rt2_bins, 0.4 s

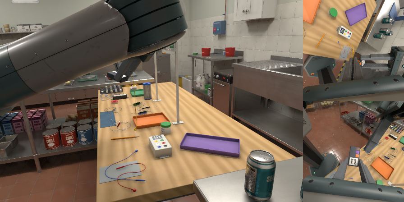R 562 -187 334, -8 69 -72, 99 11 0, 39. L 607 -119 349, -25 -56 -79, 9 -82 56, 4. Camera 66 -807 479, 69 66 -30, 68 -73 -6

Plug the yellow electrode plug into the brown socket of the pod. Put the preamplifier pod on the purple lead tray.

0 128 128 128 128 128 128 196 125 127 127 128 128 128 255
